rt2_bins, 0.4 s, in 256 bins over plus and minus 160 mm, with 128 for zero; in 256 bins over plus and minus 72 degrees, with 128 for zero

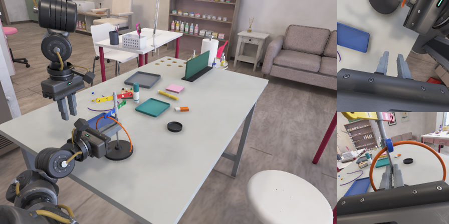R 487 149 100, 91 42 0, 42 -91 0, 6. L 368 230 132, 0 0 -100, -83 -55 0, 22. Base. Camera 297 -445 508, 47 73 -50, 86 -51 6

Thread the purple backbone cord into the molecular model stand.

0 128 128 128 128 128 128 255 134 136 144 128 128 128 205 128 128 128
